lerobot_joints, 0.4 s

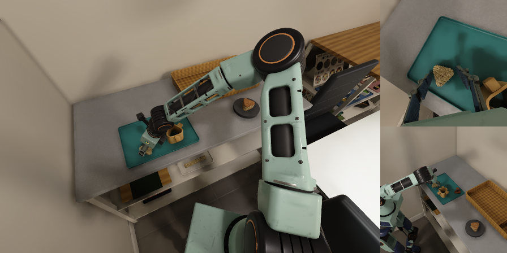R joints -3 61 59 118 -96 30 -135, 316 440 36, 7 42 -91, 98 -18 -1, 77. Torso joints 427. Camera -8 153 695, 58 15 -80, 24 -97 0
{"j1.pos": -3.4, "j2.pos": 60.5, "j3.pos": 58.9, "j4.pos": 118.5, "j5.pos": -95.9, "j6.pos": 30.3, "j7.pos": -134.9, "grip.pos": 56, "t1.pos": 426.6}

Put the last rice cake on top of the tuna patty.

{"j1.pos": -3.7, "j2.pos": 60.9, "j3.pos": 58.5, "j4.pos": 118.1, "j5.pos": -96.5, "j6.pos": 30.2, "j7.pos": -134.5, "grip.pos": 56, "t1.pos": 426.6}
